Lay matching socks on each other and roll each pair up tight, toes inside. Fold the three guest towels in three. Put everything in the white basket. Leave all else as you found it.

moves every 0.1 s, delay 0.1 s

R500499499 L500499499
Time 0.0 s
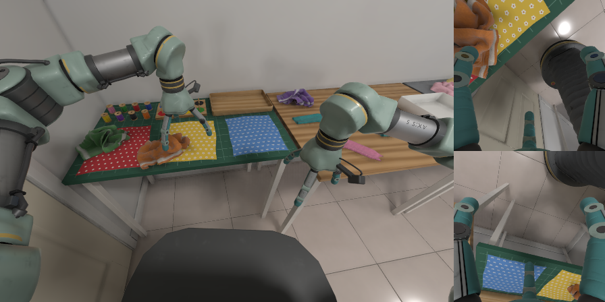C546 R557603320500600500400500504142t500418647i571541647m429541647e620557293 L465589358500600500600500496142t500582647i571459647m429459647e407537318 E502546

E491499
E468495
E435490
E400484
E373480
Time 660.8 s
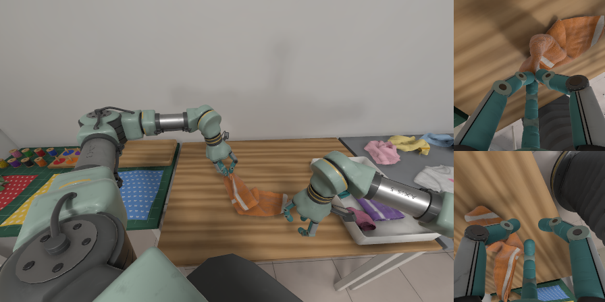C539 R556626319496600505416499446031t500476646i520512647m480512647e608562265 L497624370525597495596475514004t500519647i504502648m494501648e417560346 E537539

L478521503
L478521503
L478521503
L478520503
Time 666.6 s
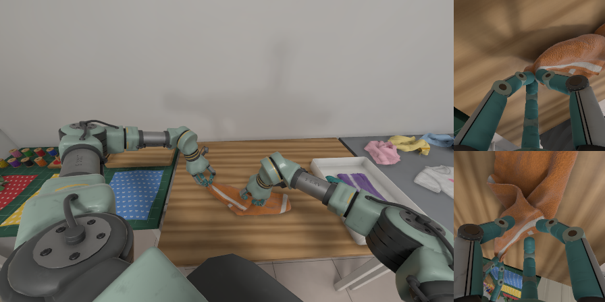C539 R524641353482595527460518410031t500467647i516509648m484510648e578576282 L476646375525597495596476514004t500519647i504502648m494501648e407564339 E537539

Rt500492500m505497499
hold
hold
hold
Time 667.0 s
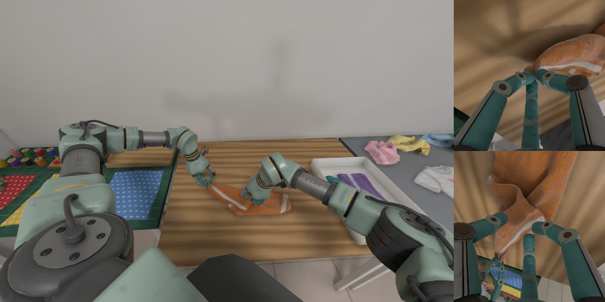C539 R524641353482595527460518410029t500457647i510506647m489506647e578576282 L476646375525597495596476514004t500519647i504502648m494501648e407564339 E537539

R500500499
R499502499
R498504500
R498506500
R498508501501500499500
R499509501
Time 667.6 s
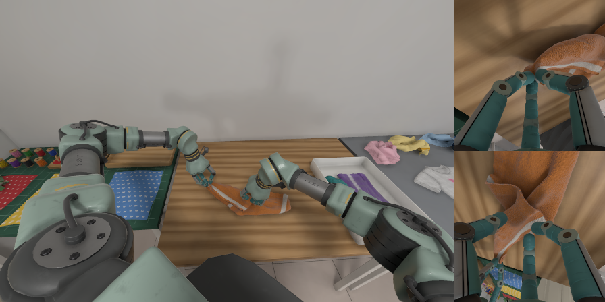C539 R523643353482595527460518410029t500457647i510506647m489506647e577577282 L476646375525597495596476514004t500519647i504502648m494501648e407564339 E537539

R499510501
R499510501
R499511501
R498511500
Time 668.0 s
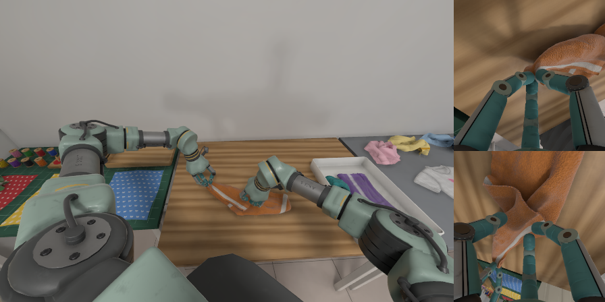C539 R523646354483595527461519410029t500457647i510506647m489506647e575578282 L476646375525597495596476514004t500519647i504502648m494501648e407564339 E537539

R498511500
R499510500
R499509500
R500509500
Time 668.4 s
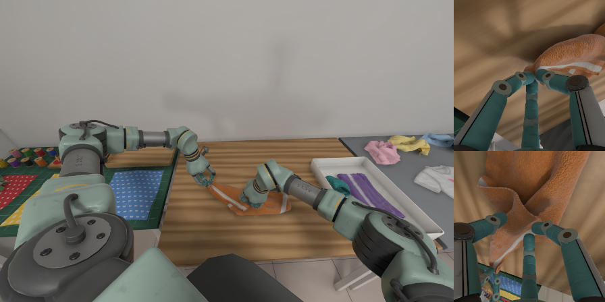C539 R522650355483595527461519410029t500457647i510506647m489506647e573581282 L476646375525597495596476514004t500519647i504502648m494501648e407564339 E537539

R499508499
R499506499
hold
hold
